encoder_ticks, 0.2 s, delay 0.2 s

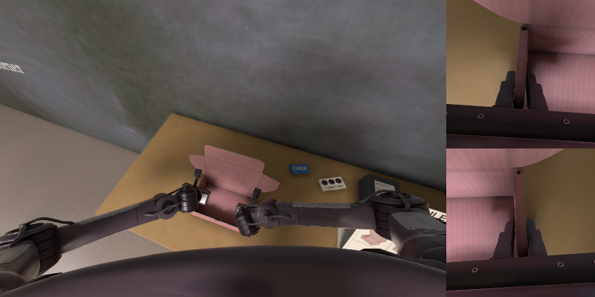R joints 32 38 -94 101 -21 -78 -51, 342 -146 33, 42 -28 -86, -38 -92 11, 16. L joints 27 36 -81 93 -4 -50 -117, 441 74 35, 51 -12 -85, -39 -92 -10, 15. Torso joints 921. Base. Camera 125 -5 801, 57 -4 -82, -7 -100 0
2412,2478,983,3197,1805,1157,1473,16,2358,2459,1130,3105,1999,1482,719,15,921,0,0,2048

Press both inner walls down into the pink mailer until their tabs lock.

2437,2478,944,3207,1828,1136,1492,15,2361,2465,1117,3115,2023,1480,708,13,922,0,0,2048
